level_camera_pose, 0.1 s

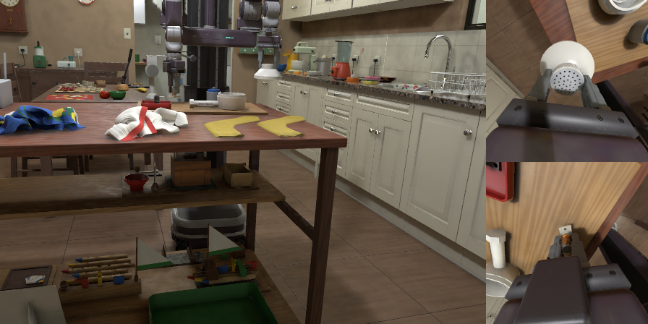R -282 164 1728, 0 100 0, -70 0 72, 21. L 111 50 1779, 0 100 0, -95 0 32, 57. Base. Camera 1091, 1 26 97, 100 -4 0
R429541682500600500430500572021 L528512695500600500405500532057 B500500500

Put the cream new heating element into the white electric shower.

R432530681500600500408500539000 L528512695500600499405500532047
